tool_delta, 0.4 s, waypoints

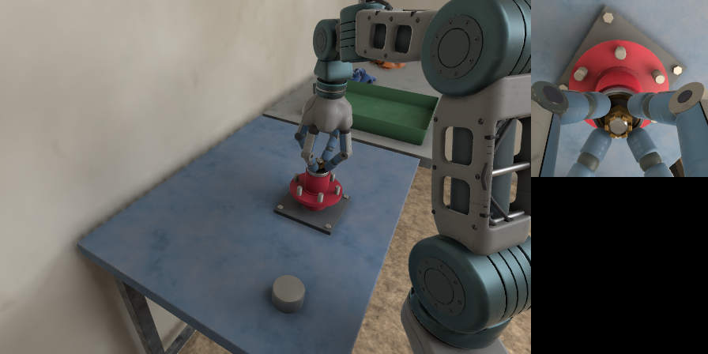R 132 393 607, 0 100 0, 76 0 -65, 29, tips 0 -24 157, 23 0 157, 0 23 157, -24 0 157. Base. Camera 534, 1 59 81, 100 -2 0

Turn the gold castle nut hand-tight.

R500500500500500478504t500499500i502500500m500502500r498500500
